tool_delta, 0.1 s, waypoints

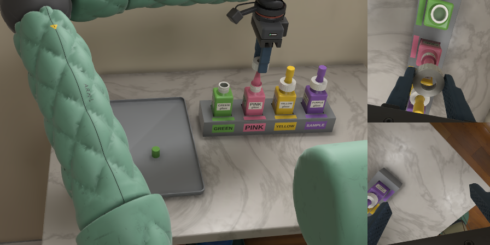R 550 548 972, 0 100 0, 90 0 -43, 110. L 210 638 999, 0 100 0, -9 0 100, 39. Camera 829, 3 64 77, 100 -4 0

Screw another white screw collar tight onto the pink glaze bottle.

R500500500500500499500 L501500500500500500493
